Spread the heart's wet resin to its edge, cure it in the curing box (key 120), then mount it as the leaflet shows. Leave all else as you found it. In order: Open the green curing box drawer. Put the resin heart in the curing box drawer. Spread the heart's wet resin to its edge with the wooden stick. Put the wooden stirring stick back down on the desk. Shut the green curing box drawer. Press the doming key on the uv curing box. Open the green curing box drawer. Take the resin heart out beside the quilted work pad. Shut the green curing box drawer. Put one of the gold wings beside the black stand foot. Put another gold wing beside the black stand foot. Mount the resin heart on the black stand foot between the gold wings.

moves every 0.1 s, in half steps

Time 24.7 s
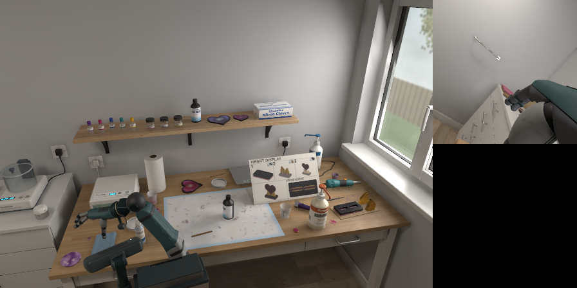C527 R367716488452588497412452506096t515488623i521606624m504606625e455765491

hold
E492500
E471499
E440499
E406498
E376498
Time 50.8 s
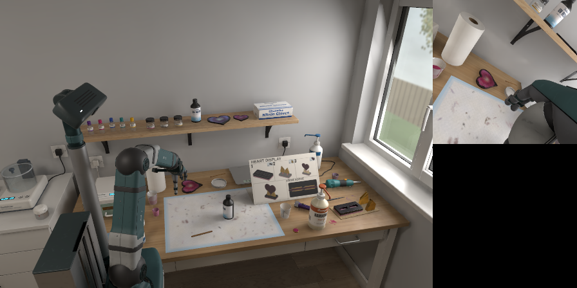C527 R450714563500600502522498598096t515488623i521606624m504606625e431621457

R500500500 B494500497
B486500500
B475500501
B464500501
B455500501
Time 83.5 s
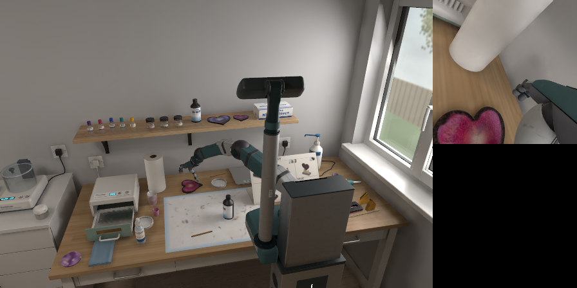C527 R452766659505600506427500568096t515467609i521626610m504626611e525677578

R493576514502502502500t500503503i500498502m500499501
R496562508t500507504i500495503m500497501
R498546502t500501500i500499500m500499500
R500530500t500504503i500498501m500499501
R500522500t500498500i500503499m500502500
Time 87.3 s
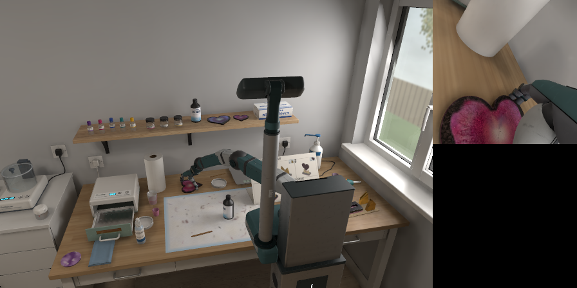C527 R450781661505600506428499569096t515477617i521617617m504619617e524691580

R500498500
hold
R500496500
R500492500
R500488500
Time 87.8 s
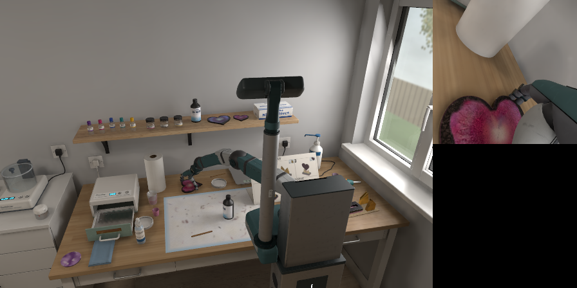C527 R450780661505600506427500569096t516477617i521617618m504619618e524690580

R500484500
R502480500
R502476500t499512504m501494501
R500478500
R500482500
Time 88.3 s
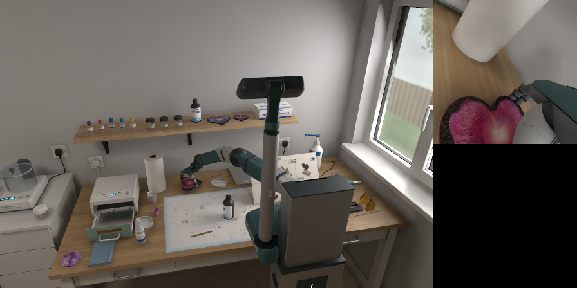C527 R450775661505600506428500569096t515477617i521616618m504619617e524686580

R500488500
hold
hold
hold
R506480492
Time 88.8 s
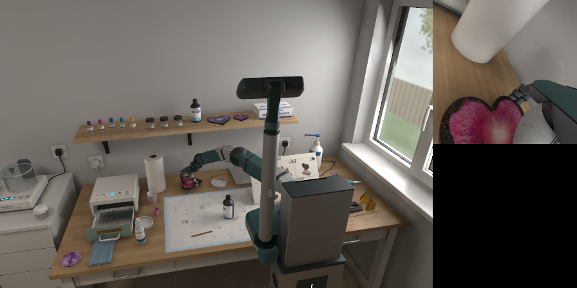C527 R451774661505600506428500569096t515477617i521616618m504619617e524685579

R513458483
R514434463500498500500
R506428442500494500500t499513505i500491503m501495502
R489436419498490498500
R474452403498486498500
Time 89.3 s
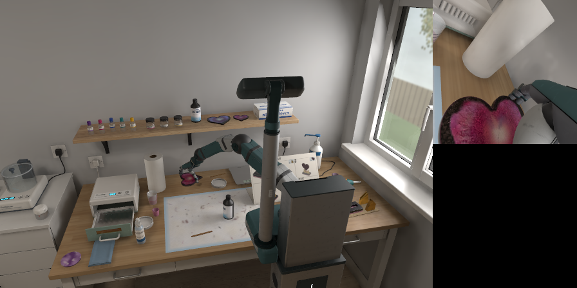C527 R451759647505600506424500565096t514477617i522616618m505619618e526665573

R465464392498484498500
R467468390498484500500
R471468389498484500500
R473468389498484500500
R475466387498484500500
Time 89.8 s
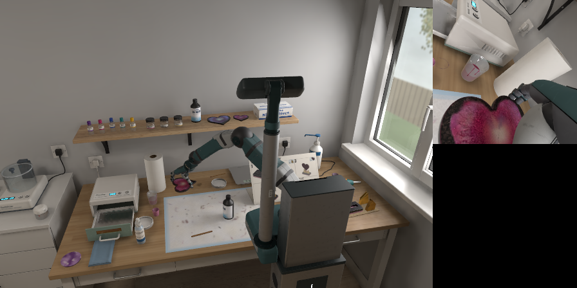C527 R444751619504600507416500554096t514477617i522616618m505619618e525649560

R481466385498482500500
R485464385500482500500
R489466385498482498500t502513505i498491503
R493466386498482498500
R497466384498482500500
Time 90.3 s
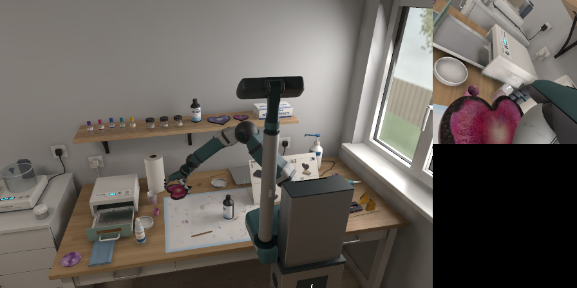C527 R441742591503600508408500540096t515477617i521616617m504619618e528637546

R501464384498482500500
R507462384498482500500
R511462386498482500500
R515462387498482500500
R519464389498482498500
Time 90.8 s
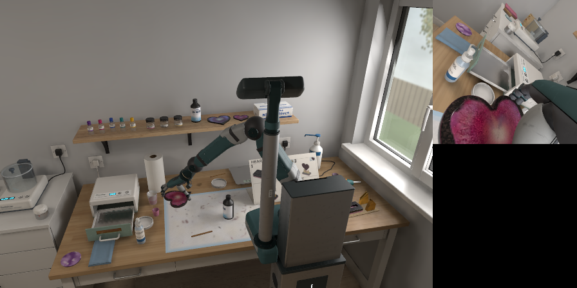C527 R444733563501600508403499525096t516477617i521616617m504619618e536627532

R522466397498482498500
R519472419498486498500t499514505m500496501
R514480443498490500500
R507490466
hold
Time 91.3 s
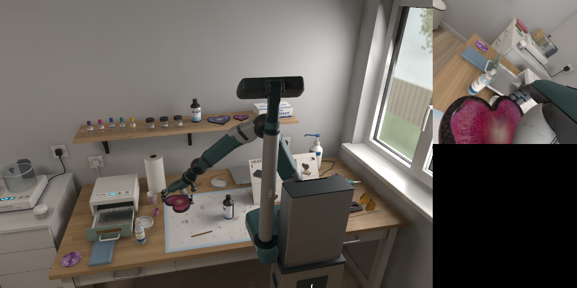C527 R448728548501600507401500516096t515477617i521616617m504619618e544621525

hold
hold
B500500499
B499500496
B497500490
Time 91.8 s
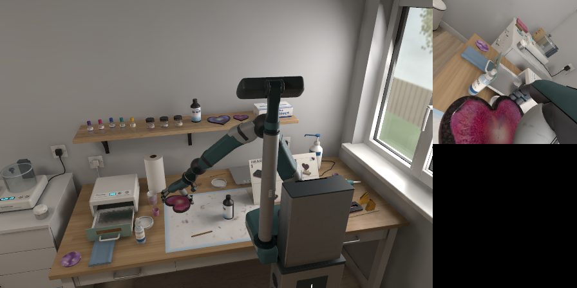C527 R448728548501600507401500517096t515477617i521616617m504619618e544621525

B494500483
B492500475
R502498502 B490500468
B487500461
B485501454
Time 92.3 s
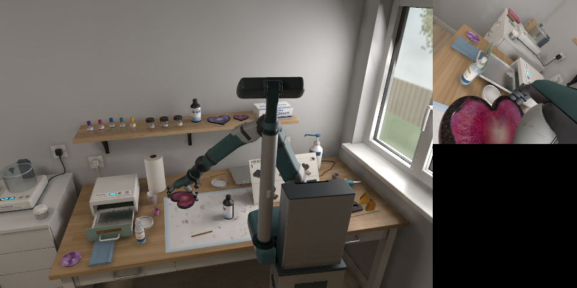C527 R454728556502600507404500526096t515477617i521616617m504619618e547621524

B483501447
B481501441
R500500502500500500500 B479501437
B477502430
B476502425
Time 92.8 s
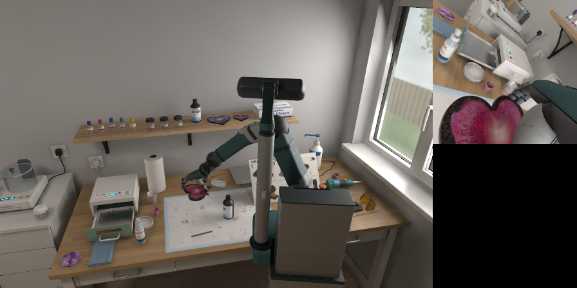C527 R470728572504600506412500547096t515477617i521616617m504619618e553621520

B475502421
R502498499 B474502418
B472503414
B471503412
B470503411
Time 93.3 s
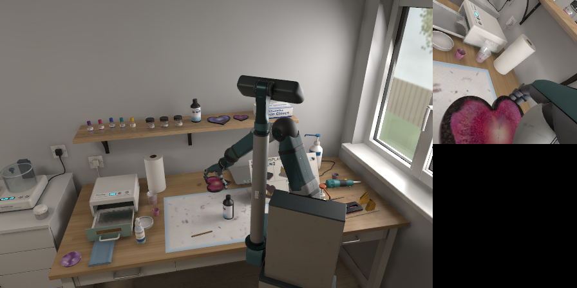C527 R496728587505600505429500570096t515477617i521616617m504619618e561621514

Ri500490504m501496501 B470503410
B470503409
B470503409
B470503410
B470503411
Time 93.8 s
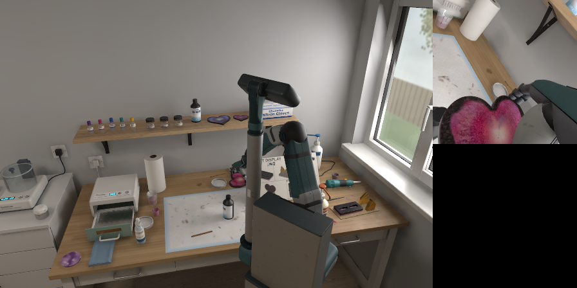C527 R529728595507600503455500589096t515477617i522616618m504619618e567621505

B470503413
B471503415
B472503418
B473503422
B474502426
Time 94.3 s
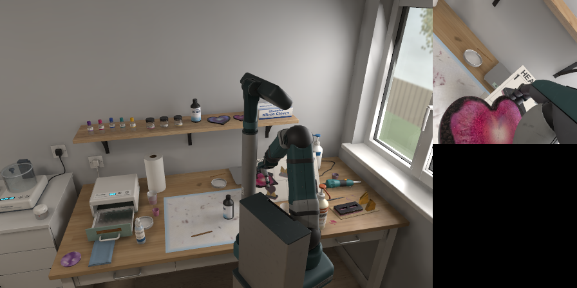C527 R559728592507600501483500599096t515477617i522616618m504619618e569621494

B476502431
B478502434
B480502438
B481502443
B483502450
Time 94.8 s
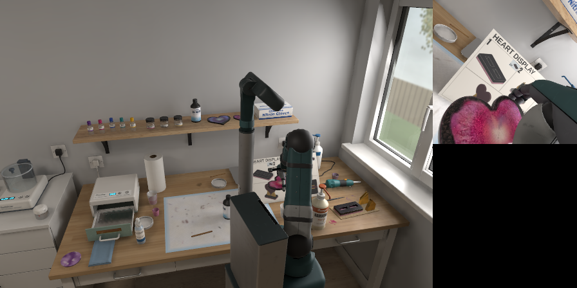C527 R581728584507600499506500600096t515477617i522616618m505619618e568621486

B485502456
R500500502 B487501463
B489501468
R498498500 B492501475
B495501481
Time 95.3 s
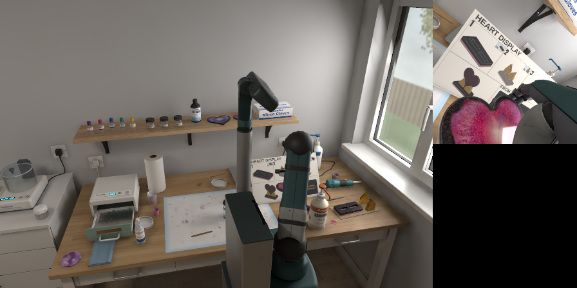C527 R591728578507600499517500598096t515477617i522616618m505619618e567621482

B497501489
R500500500
B496501498
Rt501514506i498490504m500497501 B492501498
B485501499
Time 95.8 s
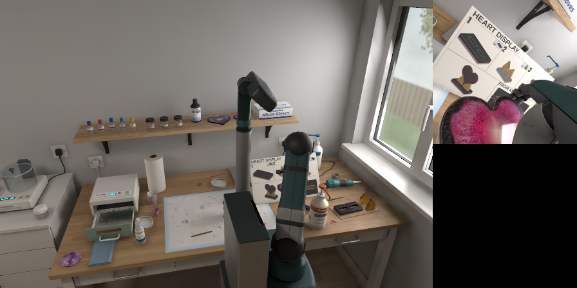C527 R591728576507600499519500598096t515477617i521616618m504619617e566621481

B480501502
B474501504
R498498500 B469501506
B463500506
B458500507
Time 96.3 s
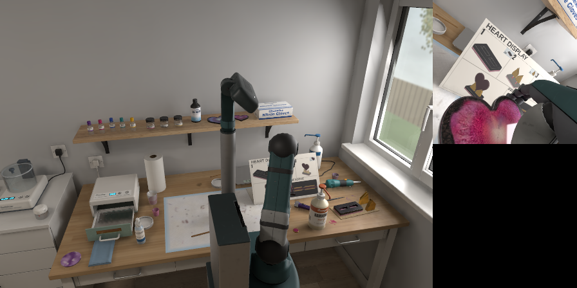C527 R577728574507600498520500598096t515477617i521617618m504619618e552621479

B454500507
B449500506
B445499506
B441499505
B437499504
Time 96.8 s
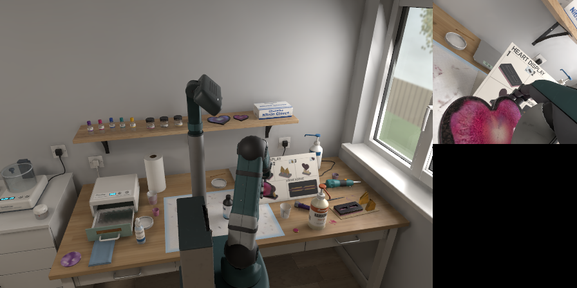C527 R549728570507600498520500598096t515477617i521617618m504619617e526621475

Rt499514504i499489504m501497500 B433499502
B431499502
B428499501
B426499500
B424499499
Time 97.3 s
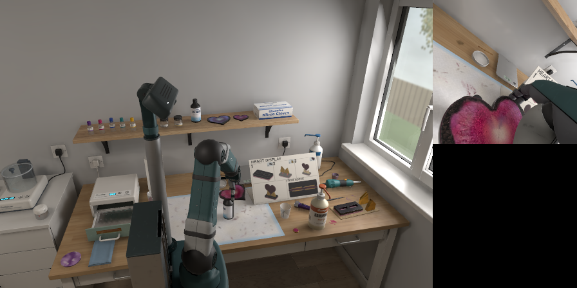C527 R513728565507600498520500598096t514478617i521617617m504620617e491621470

B423499498
B421499497
B421499496
B421499496
B421500495
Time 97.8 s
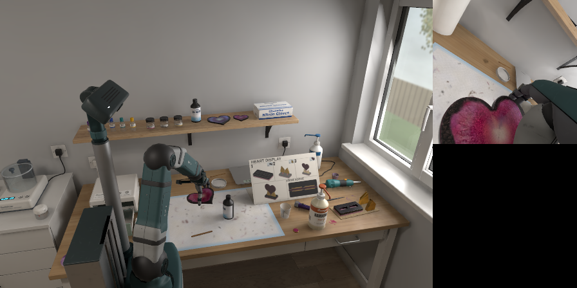C527 R474728559507600498521500598096t514478617i521617617m504620617e451621464

B422500495
B423500496
B425499498
B426500497
B429500497
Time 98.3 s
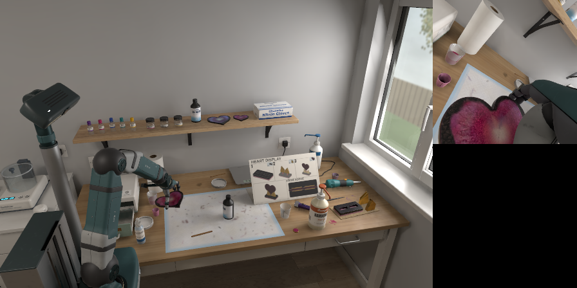C527 R437728553507600498522500598096t514478617i521617617m504620617e412621459

B432500497
B435500498
B438500497
B442500498
Rt501513505m501496502 B446500498
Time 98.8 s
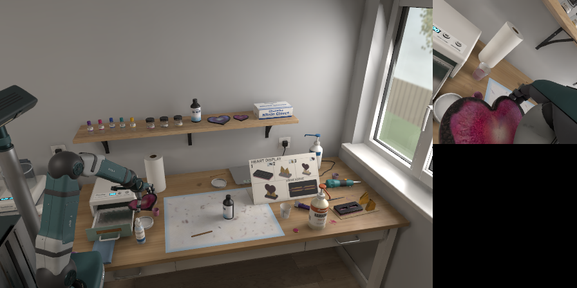C527 R406728549507600498522500597096t514478617i521617617m504620617e380621455

B451500498
B455500498
B461500499
B465500499
B471500499
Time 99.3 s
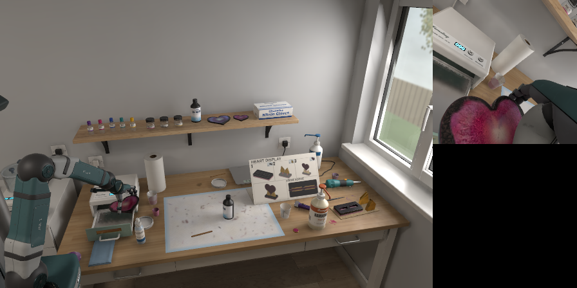C527 R386728547507600498523500597096t515477617i521617618m504619617e358621452

B476500499
B482500500
B487500500
B493500500
hold
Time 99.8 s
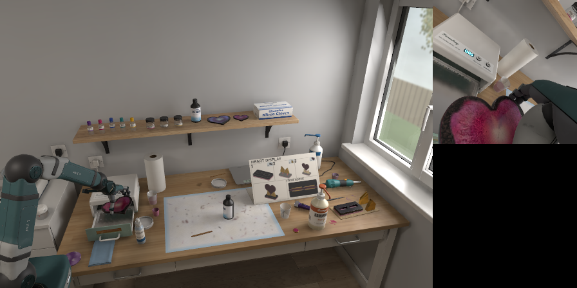C527 R379728546507600498523500597096t515477617i521617618m504619617e349621451

hold
hold
hold
R486508512500496500500
R473520527500492500500
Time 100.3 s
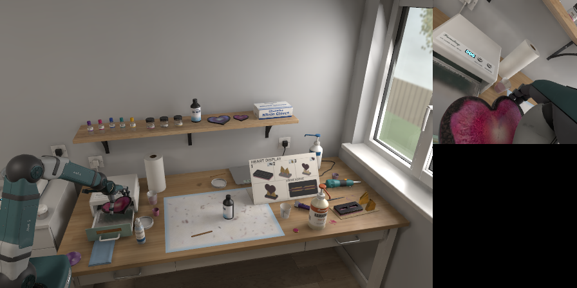C527 R377729547507600498522500598096t515477617i521617618m504619617e349622452

R453534545500488500500
R438544558500486500500
R428550566500484500500
R426552566502484500500
R438558556502486500500
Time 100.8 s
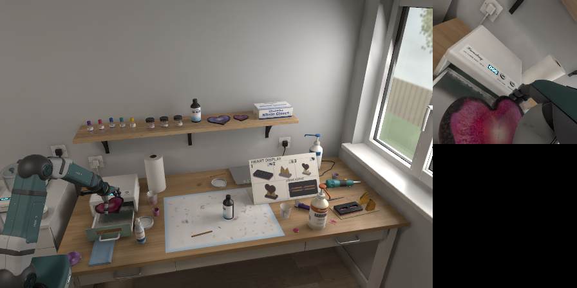C527 R362741562507600499508500600096t515477617i521617618m504619617e347630466

R451564543502490500500
R471568527502494500500
R484566510
R492562502
R496560500500500500500
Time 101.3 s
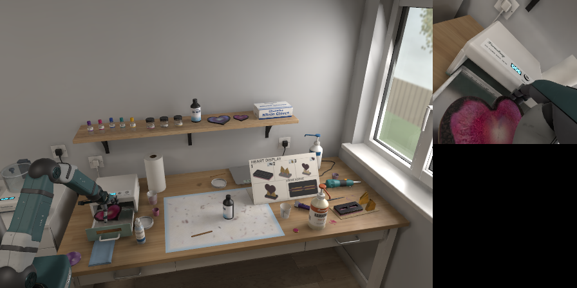C527 R356758567507600500505500600096t515477617i521617618m504619617e346640478

R498562500
R500562500
R500560498
R500556498
R500544498
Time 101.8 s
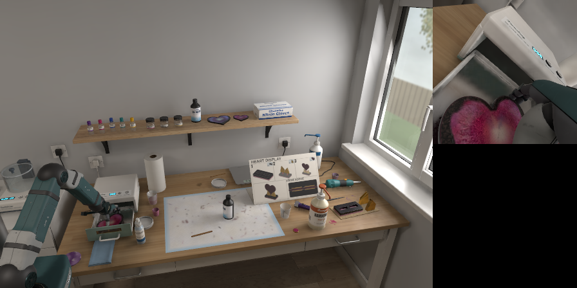C527 R356774567507600499505500600096t515477617i521617618m504619617e348649486

R500530500
R500514500
hold
Rt499513505i500488504m500497500
hold
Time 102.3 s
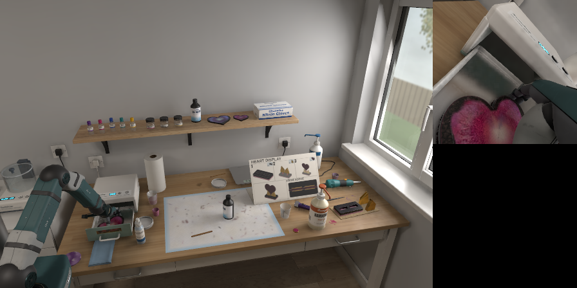C527 R356776567507600500505500600096t514477617i521616617m504619617e348652488

Rt500510504i500491504
Rt500503501i500497501m500499500
Rt499499499i500501499m500501500
Rt499497498i499503498m500503498
R500500500t498495497i499505496m500505496
Rt501494496i500506495m500505496
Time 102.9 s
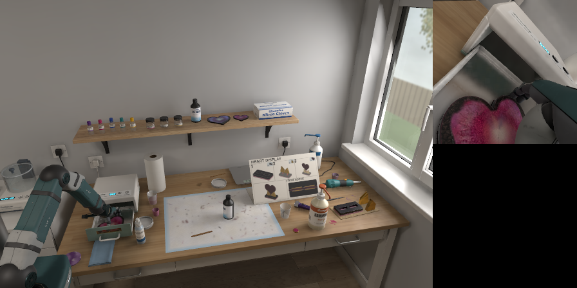C527 R356776567507600500505500600096t513473614i521621614m504624614e348652488

Ri500504497m500502499
hold
hold
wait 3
R500482500
R500464500
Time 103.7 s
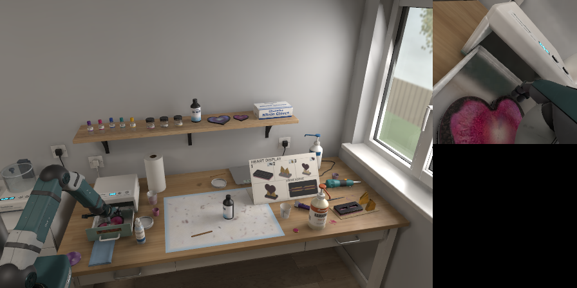C527 R356775567507600500505500600096t515470612i521624612m504625613e348651487

R500438498
R500422498
R502408494
R502406488
R503410480
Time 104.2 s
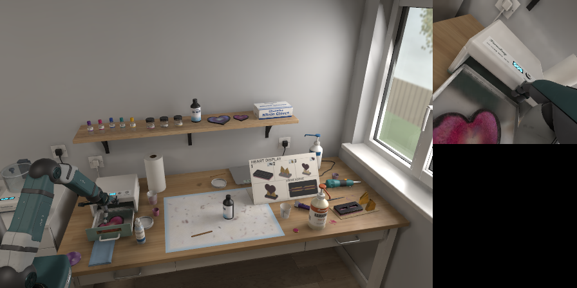C527 R357756566507600500505500600096t515470612i521624612m504625614e346639477

R505420474500502500500
R505438474
R503458482
R502478492
hold
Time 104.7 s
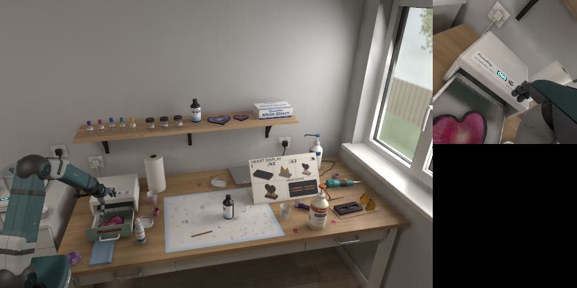C527 R357741561508600500506499600096t515470612i521624612m504625614e345630467

hold
hold
Rt501500501i500499501m500499500
Rt501504504i499495505m500485503
R500500498t502509507i496489509m500444496
Rt498515509i495486509m501429476
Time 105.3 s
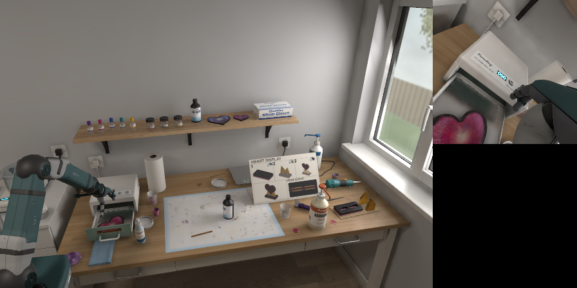C527 R357741561507600500506500600096t516476617i518618618m504585615e345630467

Rt501514507i496486507m502443462
Rt502509504
Rt500504502m501493486
Rm501498493
Rm500499495
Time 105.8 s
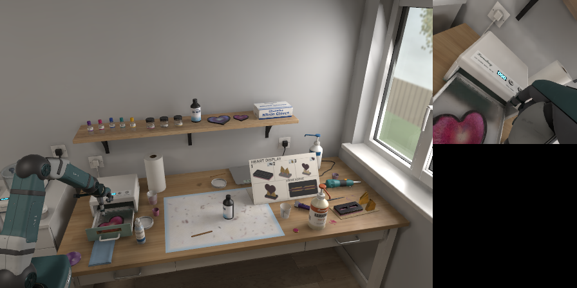C527 R357741561507600500506500600073t515487623i515606624m506544577e345630467

R498500498496496498500t500502501i500498501m500499496
R492498492492486492500
R484496486484472486500t500504501
R475494481477460481500t500509502i500493502m500500498
R471494477473450477500t500503501i500496501m500499500
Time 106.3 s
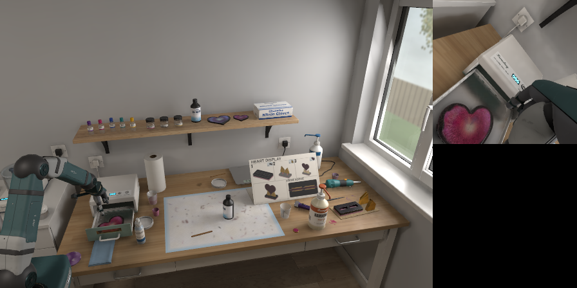C527 R354741557520598490484513598063t515494625i515601625m506544573e344630467

R471494473471444477500t500505501i500493502m500500499
R469492473471442479500t500502500i500497500m500500501
R469494471471442481500t500503501i500496501
R469494473471440483500t500501499i500499499
R469496471472440485500t500501499i500498499
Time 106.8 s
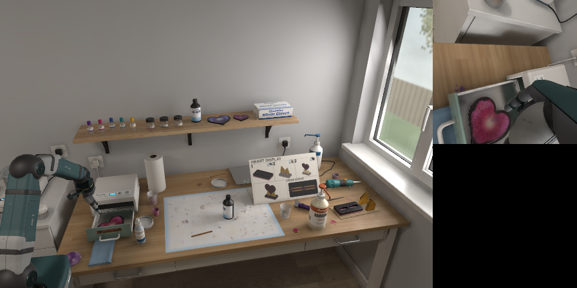C527 R348739550544588484443541571056t515498625i516595626m506544574e340630467

R471494471472438487500
R471494469472438489500t500503500i500497500
R471494469474438491500t500505500i500495498
R471494469474438493500
R473494469474438495500t500504499i500495494
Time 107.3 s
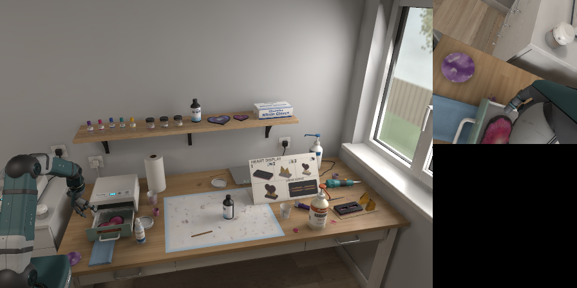C527 R341737542559581494422559520048t515503625i516588624m506544574e336630468

R475492469474438497500t500504496
R475492469472438499500t500505493i500496493
R475492469472438501500t499504493i499497494
R477494469472438503500t500503493i500496492
R477492469472438505500t500505491
